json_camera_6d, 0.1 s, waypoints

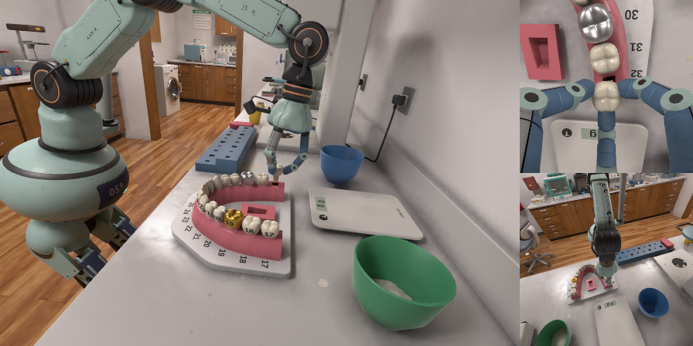R 41 -14 578, -21 90 37, 57 -19 80, 23, tips 0 -20 146, 17 10 146, -16 9 145. Base. Camera 326, 7 -90 -43
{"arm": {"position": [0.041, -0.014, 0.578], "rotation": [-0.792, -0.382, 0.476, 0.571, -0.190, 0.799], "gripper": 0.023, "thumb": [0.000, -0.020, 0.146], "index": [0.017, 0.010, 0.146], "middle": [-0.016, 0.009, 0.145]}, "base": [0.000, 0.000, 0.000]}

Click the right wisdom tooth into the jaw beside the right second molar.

{"arm": {"position": [0.041, -0.012, 0.579], "rotation": [-0.796, -0.367, 0.481, 0.571, -0.189, 0.799], "gripper": 0.008, "thumb": [0.000, -0.004, 0.138], "index": [-0.004, -0.004, 0.133], "middle": [0.002, -0.002, 0.135]}, "base": [0.000, 0.000, 0.000]}
